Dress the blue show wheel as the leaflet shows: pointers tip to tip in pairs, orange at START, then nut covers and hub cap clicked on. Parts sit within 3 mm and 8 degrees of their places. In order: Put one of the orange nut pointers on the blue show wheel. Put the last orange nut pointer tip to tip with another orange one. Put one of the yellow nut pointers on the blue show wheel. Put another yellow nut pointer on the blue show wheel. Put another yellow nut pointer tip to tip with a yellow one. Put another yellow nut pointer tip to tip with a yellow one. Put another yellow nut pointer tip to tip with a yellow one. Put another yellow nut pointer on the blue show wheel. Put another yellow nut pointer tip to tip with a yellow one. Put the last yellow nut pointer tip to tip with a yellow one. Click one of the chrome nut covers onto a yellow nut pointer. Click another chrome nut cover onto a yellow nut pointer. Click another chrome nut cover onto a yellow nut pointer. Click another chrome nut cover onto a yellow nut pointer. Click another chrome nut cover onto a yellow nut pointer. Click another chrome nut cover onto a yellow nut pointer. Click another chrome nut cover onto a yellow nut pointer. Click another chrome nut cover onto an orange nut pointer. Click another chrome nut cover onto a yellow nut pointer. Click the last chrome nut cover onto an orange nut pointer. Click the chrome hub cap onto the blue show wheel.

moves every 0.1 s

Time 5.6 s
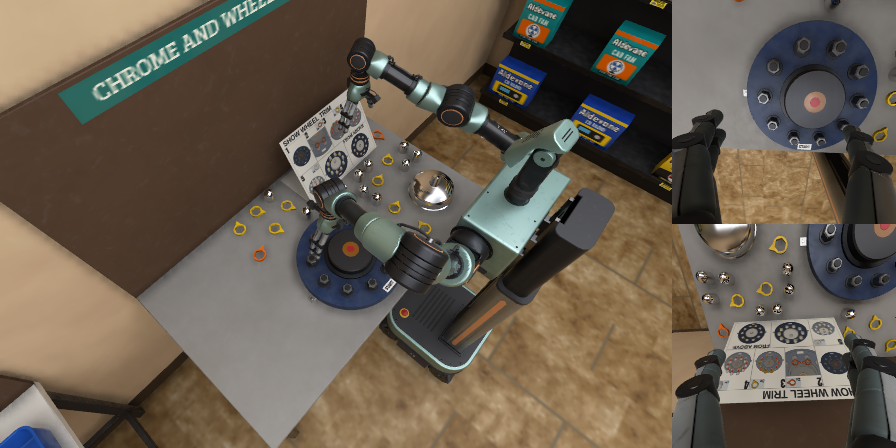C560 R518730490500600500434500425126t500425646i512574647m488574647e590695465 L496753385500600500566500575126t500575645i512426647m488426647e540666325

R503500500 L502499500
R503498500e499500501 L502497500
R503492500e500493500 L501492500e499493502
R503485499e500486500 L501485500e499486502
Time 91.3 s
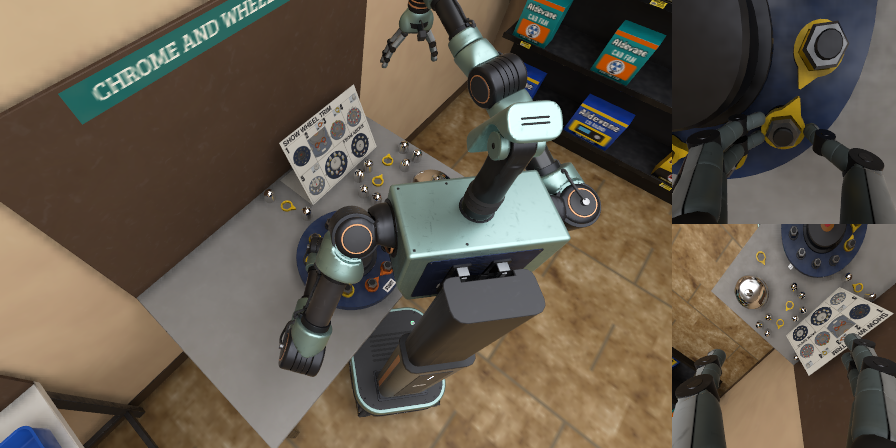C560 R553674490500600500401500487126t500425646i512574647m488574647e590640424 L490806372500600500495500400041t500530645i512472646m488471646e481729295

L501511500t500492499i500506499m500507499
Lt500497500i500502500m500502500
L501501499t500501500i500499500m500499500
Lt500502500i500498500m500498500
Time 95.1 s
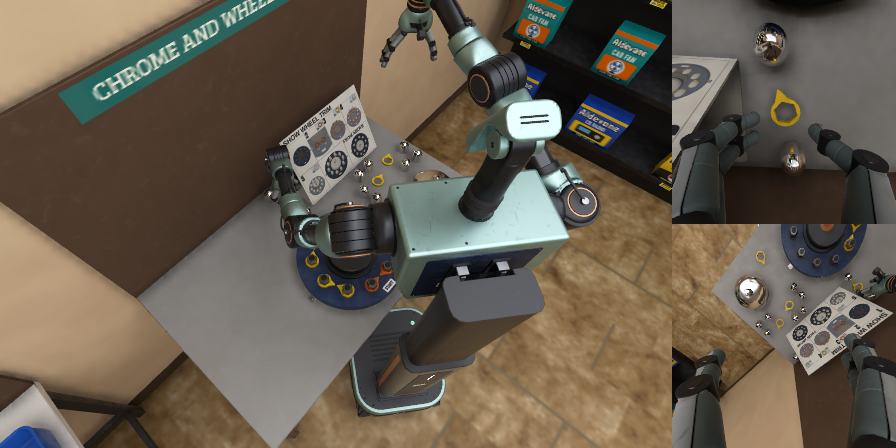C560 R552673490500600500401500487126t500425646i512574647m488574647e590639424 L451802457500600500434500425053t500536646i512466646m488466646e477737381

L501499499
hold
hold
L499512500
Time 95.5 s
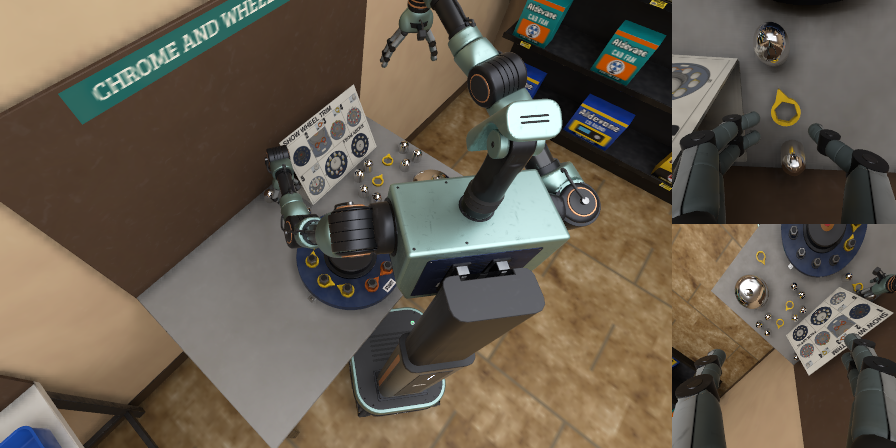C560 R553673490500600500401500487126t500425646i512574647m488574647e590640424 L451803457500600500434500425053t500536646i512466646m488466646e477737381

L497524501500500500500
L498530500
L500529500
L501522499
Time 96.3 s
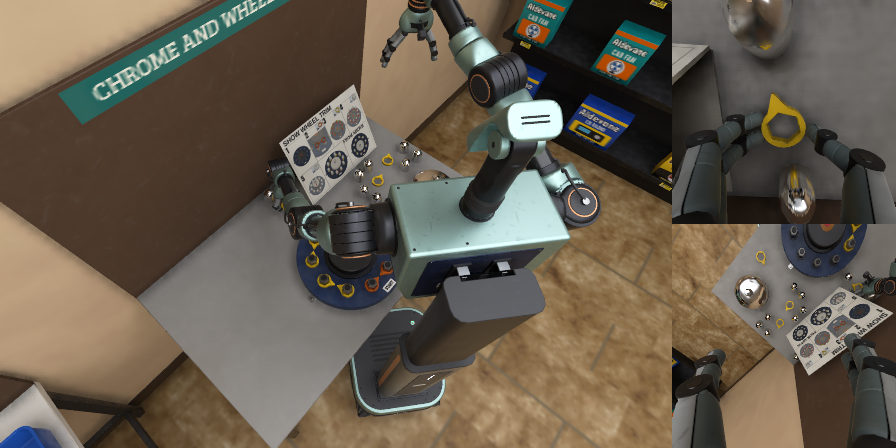C560 R553673490500600500401500487126t500425646i512574647m488574647e590640424 L450818458500600500434500425045t500532646i512470646m488470646e479734387

Lt500499500i500500501m500500501
Lt500495499i500503500m500503500
Lt500491498i500506499m500505499
Lt500488497i500508498m500507498
L501498498m500507498
L501487497499499500500t500488497i500509498m500509498
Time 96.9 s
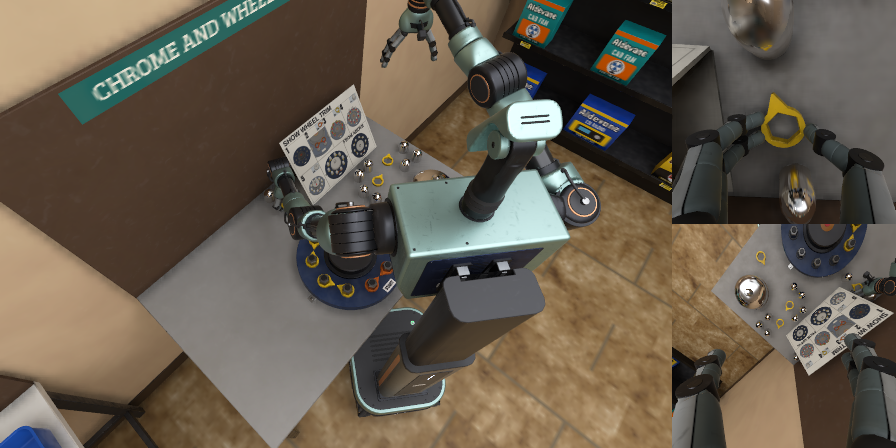C560 R553673490500600500401500487126t500425646i512574647m488574647e590640424 L451817457500600500434500425042t500530645i512471646m488472646e479734387

L500474494500497500500
L497465483500495500500
L495462471500494500500
L494464459500492500500
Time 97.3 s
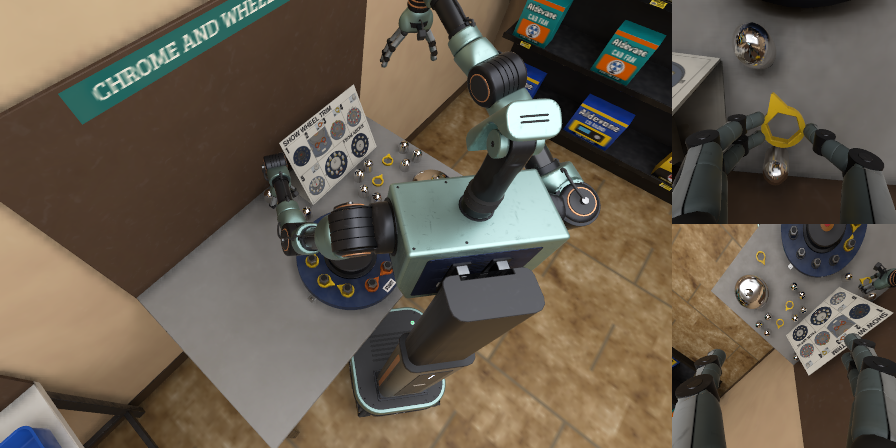C560 R553673490500600500401500487126t500425646i512574647m488574647e590640424 L449803449500600501440500420042t500530645i512471646m488472646e474738375

L492470447500491500500
L491477439500490500500
L492482435500490499500
L498487437499491499500
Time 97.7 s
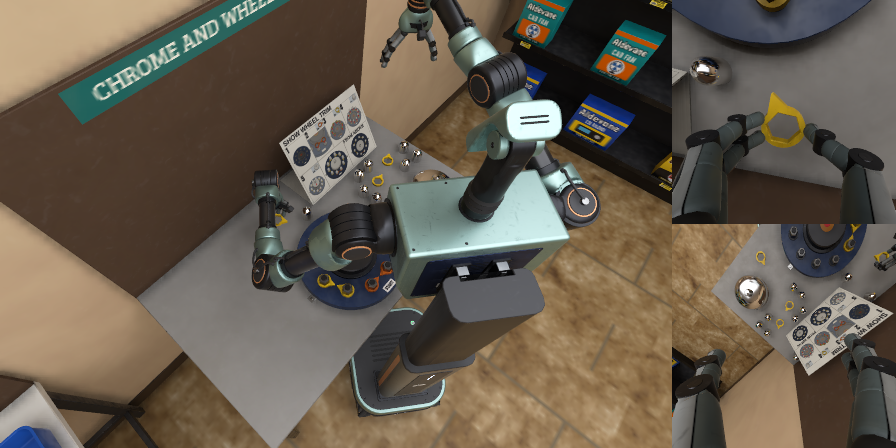C560 R553673490500600500401500487126t500425646i512574647m488574647e590640424 L445794424499600501452500412041t500530645i512471646m488472646e459735347

L505490440499491499500
L518492448499491499500
L539495468499491499500
L553498491500491499500
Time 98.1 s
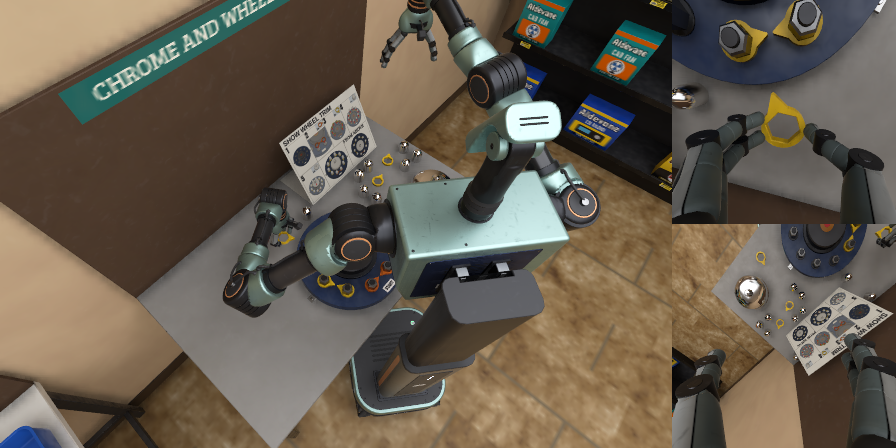C560 R553673490500600500401500487126t500425646i512574647m488574647e590640424 L456792406500600500464500407041t500530645i512471646m488472646e447720328

L554499510500491499500
L549499521500492500500
L547500527500492500500
L548500531500492500500
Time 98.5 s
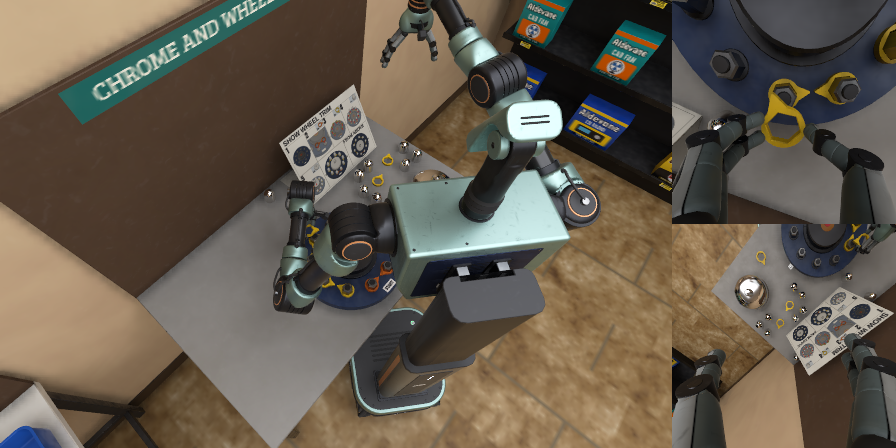C560 R553674490500600500401500487126t500425646i512574647m488574647e590640424 L477792416500600501476501403041t500530645i512471646m488472646e472743335

L546499531499492500500
L545500531499492500500
L538502527500494501500
L525505517501496501500
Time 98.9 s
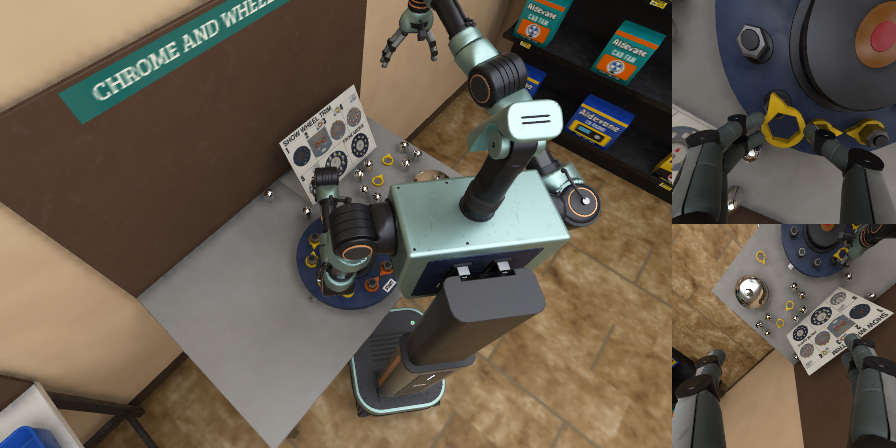C560 R553674490500600500401500487126t500425646i512574647m488574647e590640424 L494793428500600500486500401041t500530645i512471646m488472646e501752350

L512506507501498500500
L504504502
hold
hold
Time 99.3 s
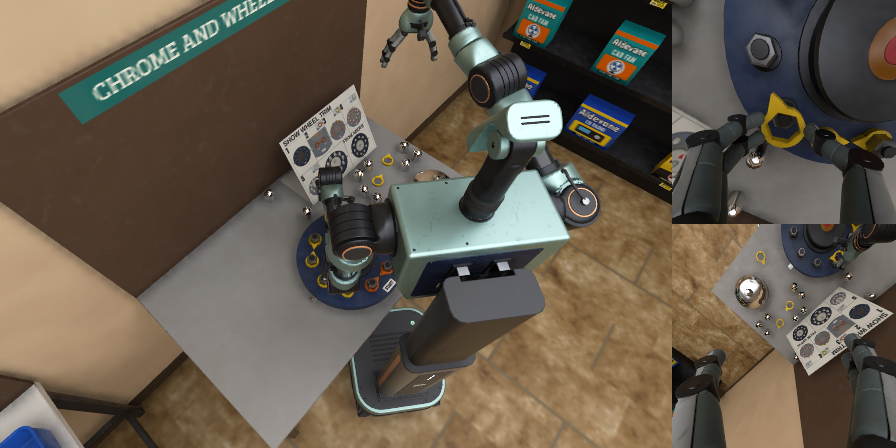C560 R553673490500600500401500487126t500425646i512574647m488574647e590640424 L496795430500600500487500401041t500530645i512471646m488472646e505753352

hold
hold
L500508499500499500500
L498515499
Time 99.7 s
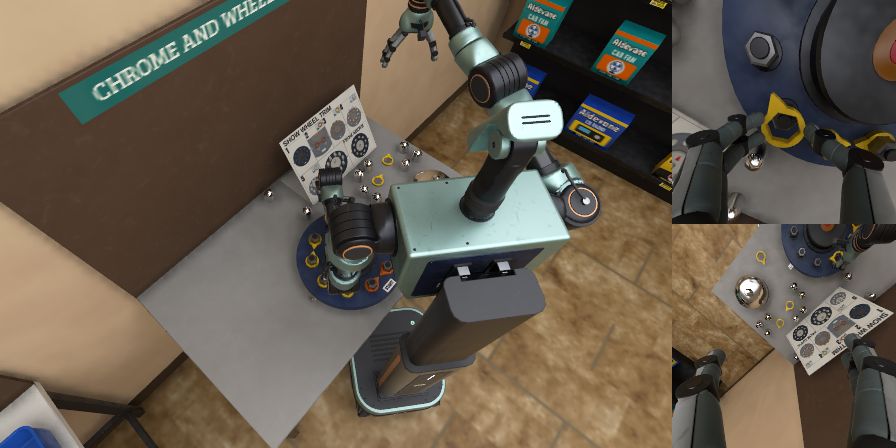C560 R553673490500600500401500487126t500425646i512574647m488574647e590640424 L496797430500600500488500401041t500530645i512471646m488472646e505753352

L498516499
L500514499
L501514499
L501515499
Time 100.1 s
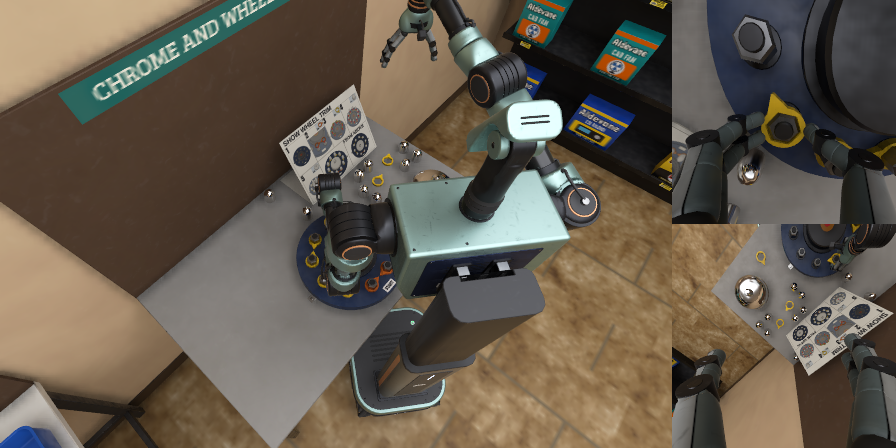C560 R553673490500600500401500487126t500425646i512574647m488574647e590640424 L495804430500600500488500401041t500530645i512471646m488472646e505753351

L501514500
L501511500t500492499i500507499m500506499
L500506499t500497500i500502500m500502500
Lt500501500i500499500m500499500
